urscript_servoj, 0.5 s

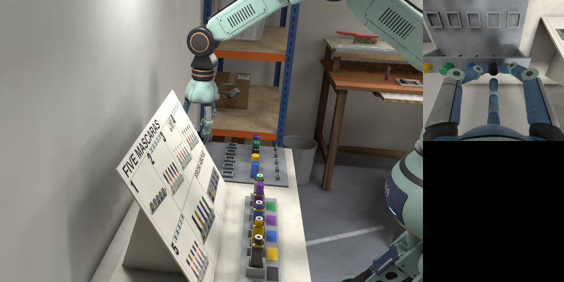R joints 9 42 75 1 55 -70, 584 -92 112, 0 -1 -100, 48 87 0, 25, tips 0 -20 146, 18 10 146, -18 11 146. Torso joints 280. Base. Camera 430 977 559, 10 -91 -41, -99 -13 4
servoj([0.1509, 0.7397, 1.3156, 0.0179, 0.9523, -1.2246])
rq_move(211)
set_thumb([0.000, -0.020, 0.146])
set_index([0.018, 0.010, 0.146])
set_middle([-0.018, 0.011, 0.146])
set_torso([0.280])
set_base([0.000, 0.000, 0.0000])

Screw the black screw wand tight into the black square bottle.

servoj([0.1507, 0.7555, 1.3188, 0.0181, 0.9328, -1.2242])
rq_move(255)
set_thumb([0.000, -0.012, 0.146])
set_index([0.011, 0.007, 0.146])
set_middle([-0.012, 0.007, 0.146])
set_base([0.000, 0.000, -0.0001])
